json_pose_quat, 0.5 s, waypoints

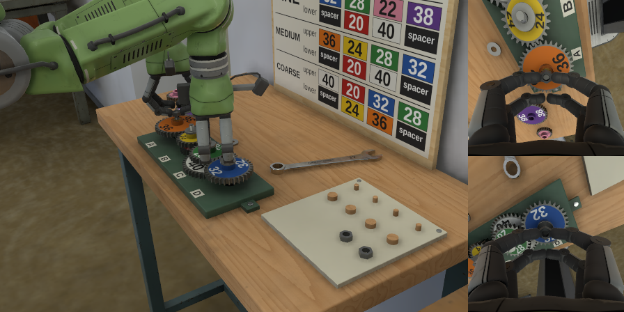R 400 -179 67, 0 0 -100, -44 -90 0, 13, tips 18 -15 131, 18 14 131, -18 6 130, -18 -6 130. L 423 56 62, 0 0 -100, -93 38 0, 13, tips 19 14 130, 18 -15 130, -18 -8 128, -18 9 128. Base. Camera 92 -864 466, 39 79 -47, 88 -47 -7
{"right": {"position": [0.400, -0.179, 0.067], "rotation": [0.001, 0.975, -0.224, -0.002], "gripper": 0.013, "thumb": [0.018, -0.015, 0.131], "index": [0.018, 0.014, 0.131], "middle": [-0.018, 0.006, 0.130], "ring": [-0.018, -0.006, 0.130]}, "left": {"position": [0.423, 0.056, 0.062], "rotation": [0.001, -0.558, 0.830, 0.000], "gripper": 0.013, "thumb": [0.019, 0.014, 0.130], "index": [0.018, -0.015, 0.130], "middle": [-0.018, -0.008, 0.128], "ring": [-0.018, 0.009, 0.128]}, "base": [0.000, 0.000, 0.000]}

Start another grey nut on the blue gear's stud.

{"right": {"position": [0.402, -0.177, 0.063], "rotation": [0.000, 0.959, -0.283, -0.002], "gripper": 0.000, "thumb": [0.018, -0.012, 0.129], "index": [0.018, 0.007, 0.128], "middle": [-0.018, 0.002, 0.128], "ring": [-0.018, -0.002, 0.128]}, "left": {"position": [0.434, 0.040, 0.062], "rotation": [-0.001, -0.009, 1.000, 0.001], "gripper": 0.000, "thumb": [0.018, 0.000, 0.122], "index": [0.018, 0.007, 0.117], "middle": [-0.018, 0.007, 0.119], "ring": [-0.018, -0.007, 0.119]}}
